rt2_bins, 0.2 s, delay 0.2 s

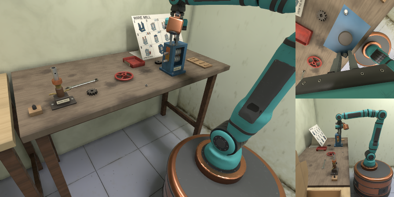R 453 206 989, 0 0 -100, -33 -95 0, 21. Base. Camera -460 533 1257, 81 -18 -55, -18 -98 4

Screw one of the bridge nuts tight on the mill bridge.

0 128 129 128 128 128 71 255 128 128 128
